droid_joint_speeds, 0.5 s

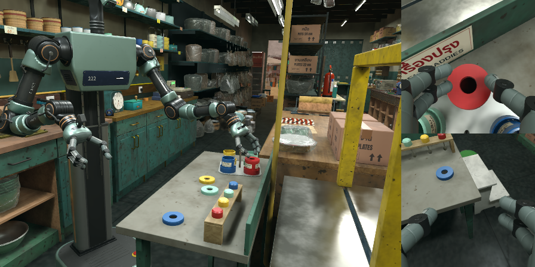R joints -13 23 127 18 -56 97, 521 -271 165, 81 12 -58, 14 -99 0, 74, tips 0 -46 146, 12 45 146, -12 45 147. L joints 23 18 78 19 -60 77, 689 369 98, 66 2 -75, -11 -99 -12, 38, tips 0 28 146, 12 -27 146, -12 -27 147. Torso joints 778. Base. Camera 1362 -679 461, -67 71 -23, 72 69 3

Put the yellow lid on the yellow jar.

[0.00, 0.00, 0.00, 0.00, 0.00, 0.00, 0.41, 0.000, 0.000, 0.000, 0.000, 0.000, 0.000, 0.000, 0.000, 0.000, -0.25, -0.09, 0.61, 0.05, -0.21, -0.04, 0.16, 0.000, 0.053, 0.001, 0.000, -0.053, 0.001, 0.000, -0.053, 0.001, 0.000, 0.000, 0.000, 0.000]
